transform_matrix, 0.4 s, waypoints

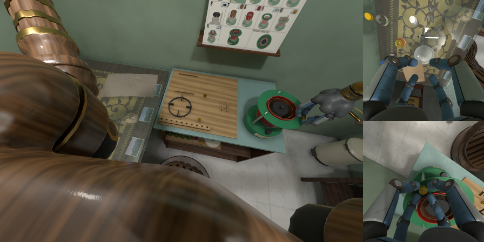R 592 -467 996, -1 0 -100, 8 100 0, 31, tips 0 -26 179, 25 0 178, 0 25 179, -25 0 178. L -8 731 1212, 0 1 -100, 93 -37 0, 50, tips 0 35 179, 35 0 178, 0 -34 179, -35 0 179. Base. Camera 91 23 1554, 39 16 -91, 37 -93 0
right matrix: -0.997 0.076 -0.006 0.592 0.076 0.997 -0.002 -0.467 0.006 -0.002 -1.000 0.996; gripper: 0.031; thumb: 0.000 -0.026 0.179; index: 0.025 0.000 0.178; middle: 0.000 0.025 0.179; ring: -0.025 0.000 0.178
left matrix: 0.373 0.928 -0.002 -0.008 0.928 -0.373 0.007 0.731 0.006 -0.005 -1.000 1.212; gripper: 0.050; thumb: 0.000 0.035 0.179; index: 0.035 0.000 0.178; middle: 0.000 -0.034 0.179; ring: -0.035 0.000 0.179
base: 0.000 0.000 0.000

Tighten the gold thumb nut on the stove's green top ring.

right matrix: -0.770 -0.638 -0.004 0.592 -0.638 0.770 -0.002 -0.468 0.004 0.001 -1.000 0.995; gripper: 0.032; thumb: 0.000 -0.026 0.178; middle: 0.000 0.025 0.178
left matrix: 0.373 0.928 -0.002 -0.008 0.928 -0.373 0.006 0.731 0.005 -0.004 -1.000 1.212; index: 0.035 0.000 0.179; middle: 0.000 -0.035 0.179; ring: -0.034 0.001 0.179
base: 0.000 0.000 -0.001
